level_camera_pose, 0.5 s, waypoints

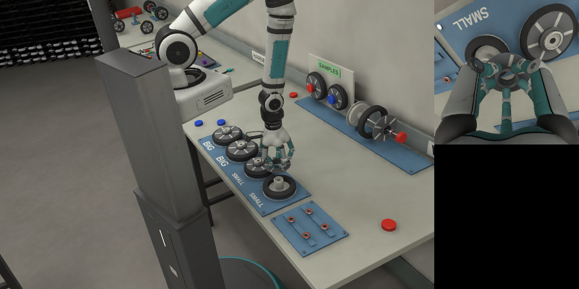R 79 852 1197, 0 100 1, 77 0 64, 41, tips 0 -28 146, 27 -8 146, 17 23 146, -17 23 146, -26 -9 146. Base. Camera 957, -9 53 85, 99 17 0
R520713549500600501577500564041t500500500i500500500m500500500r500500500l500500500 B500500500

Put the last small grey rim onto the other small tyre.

R519715537500600500575500566027t500511495i483505493m491488493r509488493l515506493
